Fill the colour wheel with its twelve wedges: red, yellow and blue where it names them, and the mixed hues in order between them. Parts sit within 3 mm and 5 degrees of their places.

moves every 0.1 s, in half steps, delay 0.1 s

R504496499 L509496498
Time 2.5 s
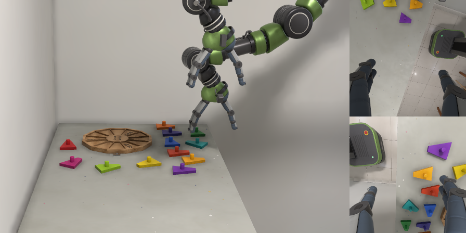C516 R540642709500600500403500475126t500425646i512574647m488574647e602555725 L535589643500600500597500525126t500575645i512426647m488426647e600502637

B502499503
B506495512
R503498500 L507498499 B513490525
B521484538
B527480549
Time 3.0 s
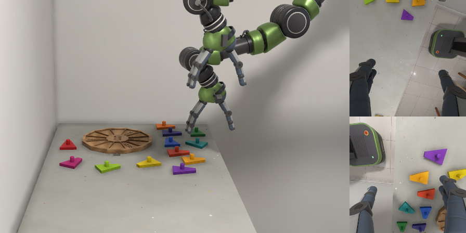C516 R536641703500600500404500471126t500425646i512574647m488574647e598555722 L535588637500600500596500529126t500575645i512426647m488426647e600503634

L498502501 B533476559
B538473568
B542471575
B544470579
B545469582
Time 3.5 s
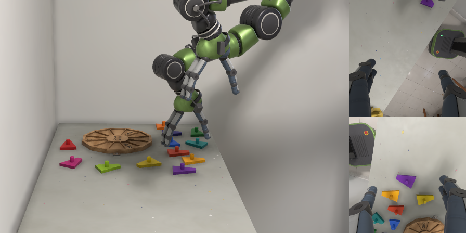C516 R515642673500600500414500449126t500425646i512574647m488574647e573555707 L529589608500600500586500551126t500575645i512426647m488426647e594504621

B545469582
B544470581
B542471576
B539472571
B534475563
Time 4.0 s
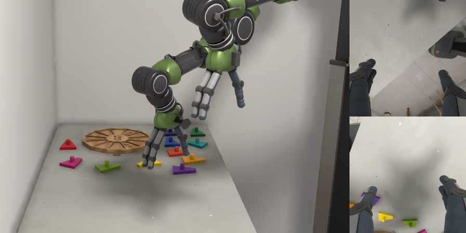C516 R502642629500600500431500427126t500425646i512574647m488574647e549555678 L534589571500600500569500573126t500575645i512426647m488426647e592503602

B529479553
B523484542
B516488530
B509493517
R507494505
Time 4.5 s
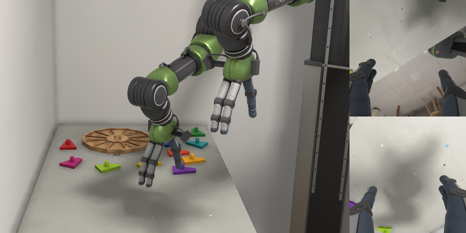C516 R500642604500600501444501417126t500425646i512574647m488574647e538556658 L540589551500600500556500583126t500575645i512426647m488426647e594502590

hold
hold
hold
hold
hold
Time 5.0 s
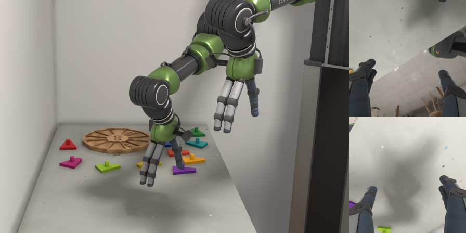C516 R501641604500600500444500417126t500425646i512574647m488574647e537555657 L541588552500600500556500583126t500575645i512426647m488426647e594503590

hold
hold
hold
hold
hold
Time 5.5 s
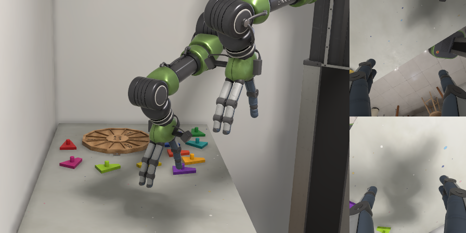C516 R501642604500600500444500417126t500425646i512574647m488574647e537555657 L541589551500600500556500583126t500575645i512426647m488426647e594503590

hold
hold
R492504507500496500500t500507500i500493500m500493500
R479508513502492499500t500512500i500488500m500488500
R455506531502482496500t500511500i500489500m500489500
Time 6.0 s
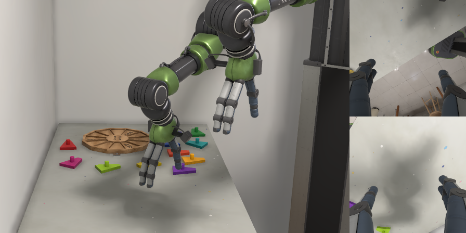C516 R500642604500600500445501417124t500429646i512570647m488570647e536555656 L541589551500600500556500583126t500575645i512426647m488426647e594503590

R435500553503472492500t500511499i500490499m500490499
R415494579504464489500t500511500i500489500m500489500
R403492602504460486500t500511500i500489500m500489500
R401492624507460486500t500512500i500488500m500488500
R406492639507460486500t500511500i500489500m500489500
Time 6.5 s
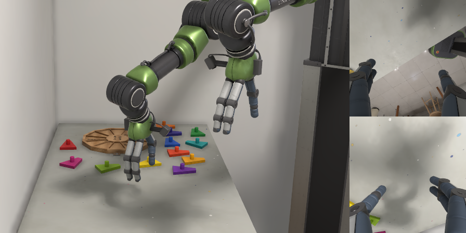C516 R485643616507600503463505407088t500447646i512552647m488552647e527548656 L541589551500600500556500583126t500575645i512426647m488426647e594503590

R416494648510464487500t500511500i500489500m500489500
R420494653509468489500t500511500i500488500m500488500
R426494656508472491500t500512500i500488500m500488500
R427496658506474495500t500512500i500488500m500488500
R426496656503474497500t500512500i500488500m500488500
